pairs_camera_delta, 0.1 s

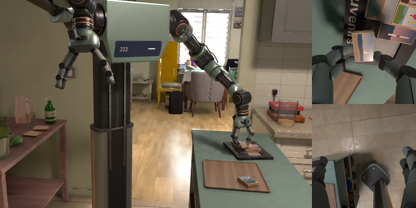R -199 -64 886, 6 99 -10, -99 7 13, 126, tips 0 -75 146, 12 74 147, -12 74 147. L 444 199 1608, 8 98 20, 96 -13 24, 30, tips 0 24 145, 12 -24 147, -12 -22 146. Base. Camera 619, 3 -97 -23

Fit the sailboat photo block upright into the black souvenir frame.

R: position x=+0 y=+0 z=+0 rotation rx=+0.0 ry=+0.0 rz=+0.0 | L: position x=+1 y=+0 z=+4 rotation rx=+0.7 ry=+3.6 rz=+2.4 grip=-15 thumb thumb_x=+0 thumb_y=-10 thumb_z=-3 index index_x=+0 index_y=+10 index_z=-2 middle middle_x=+0 middle_y=+8 middle_z=-2 | base forward=+0 left=+0 turn_left=+0.0
